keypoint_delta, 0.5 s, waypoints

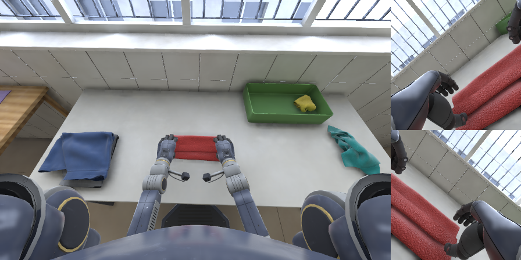R 107 651 307, -7 86 51, -11 -52 85, 53, tips 15 13 125, 21 81 125, 4 81 126, -12 81 121, -28 83 109. L -104 650 309, 5 86 52, -10 52 -85, 52, tips 15 -13 124, 21 -81 125, 4 -80 125, -13 -81 121, -28 -83 109. Base. Head 0 58. Camera 1486, 0 85 53, 100 0 0

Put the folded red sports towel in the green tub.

R488470589519493356518577367t500501500m500500500r500499500l500500500 L510469590485494356485576368t500500500i500501500m500500500r500501501l500500500
